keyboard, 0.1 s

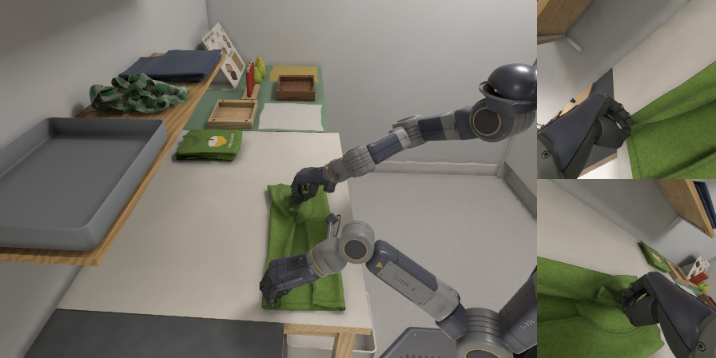R 86 671 841, -17 98 11, -83 -20 52, 0, tips 13 49 120, 23 56 125, 4 58 126, -13 54 121, -28 56 109. L 9 675 510, -20 98 1, 98 20 -4, 0, tips 11 -45 121, 22 -56 125, 4 -59 126, -12 -56 122, -27 -58 109. Base. Camera 1505, -1 57 82, 100 2 0

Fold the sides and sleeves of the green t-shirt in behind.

R> s1 k1 l1 z15 thumb 0 -6 1 index -2 4 1 middle 0 3 1 ring 0 2 0 little 0 4 0 L> d1 l1 z15 thumb 0 3 1 index -1 -2 0 ring 0 -2 0
